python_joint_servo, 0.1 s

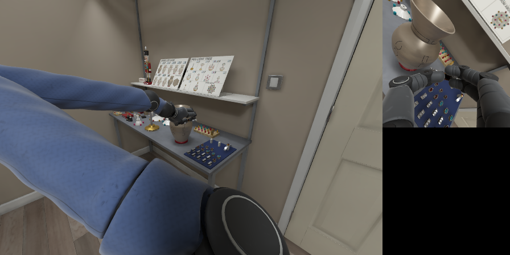R joints 114 -5 95 126 17 -12 -67, 368 -913 980, -14 -87 -46, -80 -18 58, 3, tips 0 -14 158, 15 6 159, -15 17 161. Torso joints 432. Base. Head -72 22. Camera 83 -93 1285, 28 -88 -38, -95 -31 0
arm.servo_j([1.988, -0.084, 1.659, 2.197, 0.302, -0.203, -1.176])
arm.gripper.move(0.003)
arm.move_thumb(0.000, -0.014, 0.158)
arm.move_index(0.015, 0.006, 0.159)
arm.move_middle(-0.015, 0.017, 0.161)
torso.move(0.432)
base.move(0.000, 0.000, 0.000)
head.move(-1.259, 0.390)

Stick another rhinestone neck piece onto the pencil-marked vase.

arm.servo_j([1.829, -0.175, 1.693, 2.146, 0.107, -0.104, -0.853])
arm.gripper.move(0.000)
arm.move_thumb(0.000, -0.011, 0.157)
arm.move_middle(-0.015, 0.011, 0.159)
torso.move(0.431)
base.move(0.000, 0.000, 0.001)
head.move(-1.258, 0.390)
